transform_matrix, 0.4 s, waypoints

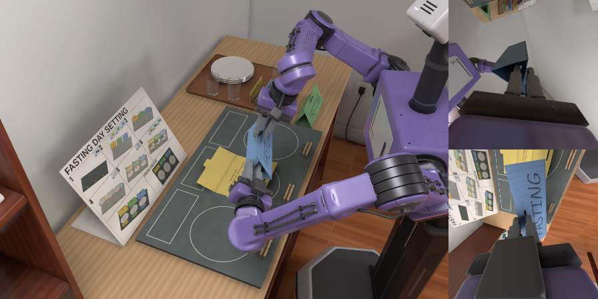R 460 78 345, 33 3 -94, -94 0 -33, 14. L 474 167 302, 1 -100 -3, 87 0 49, 14. Base. Camera 464 930 1094, 8 -72 -69, -99 -11 0
right matrix: 0.008 -0.942 0.335 0.460 -1.000 0.002 0.029 0.078 -0.028 -0.335 -0.942 0.345; gripper: 0.014
left matrix: 0.489 0.872 0.013 0.474 0.033 -0.003 -0.999 0.167 -0.872 0.489 -0.030 0.302; gripper: 0.014
base: 0.000 0.000 0.000

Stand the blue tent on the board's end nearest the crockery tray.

right matrix: -0.038 -0.941 0.337 0.478 -0.999 0.044 0.009 0.022 -0.024 -0.336 -0.942 0.313; gripper: 0.011
left matrix: 0.489 0.872 0.013 0.473 0.033 -0.004 -0.999 0.302 -0.872 0.489 -0.030 0.328
